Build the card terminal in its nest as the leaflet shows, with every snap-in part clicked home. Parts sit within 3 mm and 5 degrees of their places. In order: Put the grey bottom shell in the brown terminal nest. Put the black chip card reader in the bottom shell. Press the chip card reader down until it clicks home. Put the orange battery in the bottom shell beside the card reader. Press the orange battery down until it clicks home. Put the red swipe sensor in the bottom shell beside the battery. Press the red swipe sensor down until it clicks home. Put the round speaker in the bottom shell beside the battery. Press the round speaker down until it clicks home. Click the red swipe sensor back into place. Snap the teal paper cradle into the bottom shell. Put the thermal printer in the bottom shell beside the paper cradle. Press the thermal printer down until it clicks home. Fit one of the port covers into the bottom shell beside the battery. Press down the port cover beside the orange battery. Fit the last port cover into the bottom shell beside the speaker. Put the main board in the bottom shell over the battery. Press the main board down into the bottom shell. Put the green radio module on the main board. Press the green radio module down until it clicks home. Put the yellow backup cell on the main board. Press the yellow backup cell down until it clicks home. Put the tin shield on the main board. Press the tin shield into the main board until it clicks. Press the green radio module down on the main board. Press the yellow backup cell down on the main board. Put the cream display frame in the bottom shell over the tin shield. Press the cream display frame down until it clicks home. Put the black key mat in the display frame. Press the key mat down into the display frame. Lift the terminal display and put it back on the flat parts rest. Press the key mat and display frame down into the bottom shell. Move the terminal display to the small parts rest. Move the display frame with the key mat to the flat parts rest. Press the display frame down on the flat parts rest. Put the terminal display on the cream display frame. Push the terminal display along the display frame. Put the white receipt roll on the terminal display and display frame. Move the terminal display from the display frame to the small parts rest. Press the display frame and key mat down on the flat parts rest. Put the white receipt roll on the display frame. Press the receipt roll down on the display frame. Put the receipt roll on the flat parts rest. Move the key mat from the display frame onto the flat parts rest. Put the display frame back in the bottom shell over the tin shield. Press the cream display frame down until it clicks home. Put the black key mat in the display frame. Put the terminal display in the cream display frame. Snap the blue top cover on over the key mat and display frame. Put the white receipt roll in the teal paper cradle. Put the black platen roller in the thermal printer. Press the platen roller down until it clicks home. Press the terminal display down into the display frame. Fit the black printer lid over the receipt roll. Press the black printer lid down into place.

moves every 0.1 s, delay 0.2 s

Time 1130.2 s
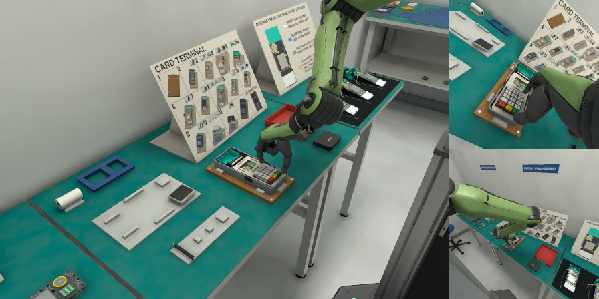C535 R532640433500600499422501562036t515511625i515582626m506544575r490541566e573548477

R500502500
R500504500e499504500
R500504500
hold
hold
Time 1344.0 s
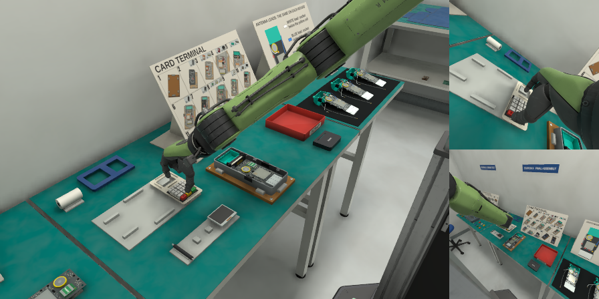C535 R472641416495600504422494562035t527516625i516590625m506543580r490540568e553565437

Rt488553463i506516487m501572478r494590493
Rt485527481i503505494m501519489r498542485
Rt491508496i499499501m501500500r500510492
Rt498492507i493476518m499472516r500490507
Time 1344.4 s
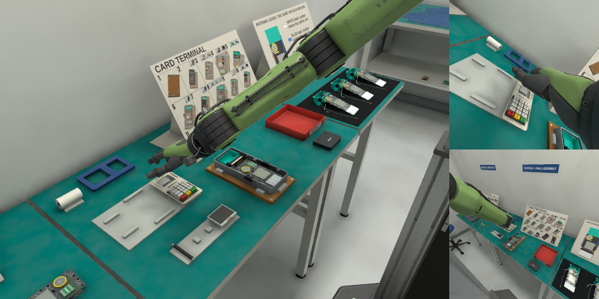C535 R472641416495600503422494562034t568593580i526640601m504646609r484627612e553565437

Rt493477513i491443528m499429512r502451515
Rt482464511i493420520m501406476r505413491
Rt470457500i498435505m503433454r506421459
Rt473467494i501462496m502473460r506460449
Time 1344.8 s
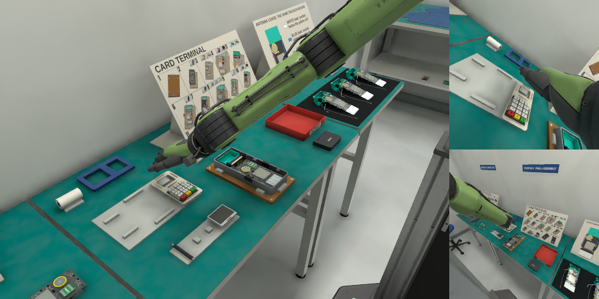C535 R472641417495600504422494562005t556592584i519614620m503612625r484618616e553565437

Rt483480494i501490498
Rt491490497i500497499m500498493
Rt496498497r500500497
R495498498t498498498
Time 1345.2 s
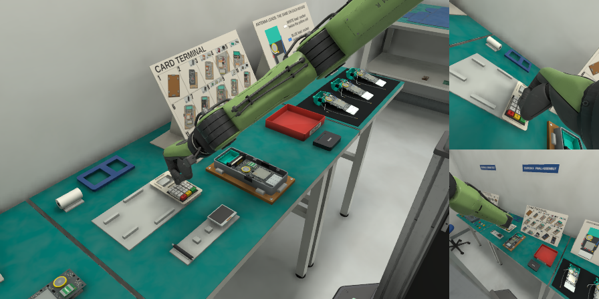C535 R472641417495600504422494562000t526547585i517551626m506544578r490540569e553565437

R487495496t499499498i500499500
R478497491499500498500
R472501487498500497500
R475505486497500497500
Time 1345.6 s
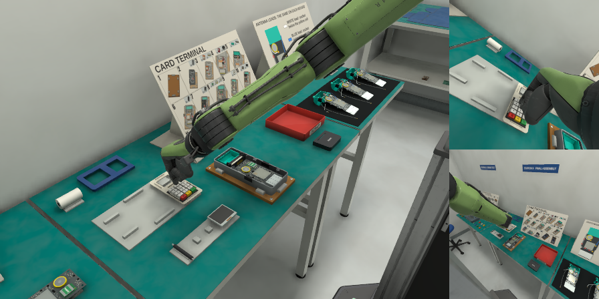C535 R470640416495600504422494562000t522544581i517549625m506543575r490540567e552565435

R484506490497499498500
R493504495
hold
R500499500500500500500
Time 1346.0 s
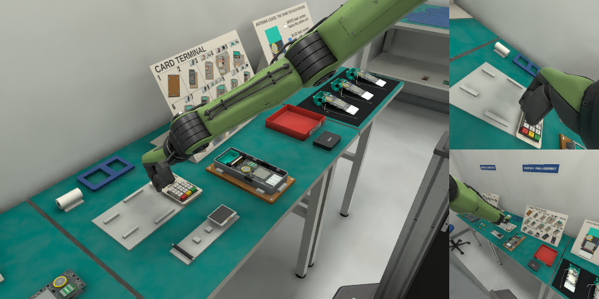C535 R460642410499600500422499562000t521544580i517547624m506543574r490540566e544563422

hold
R500500500
R500503500
R501509500e500508499
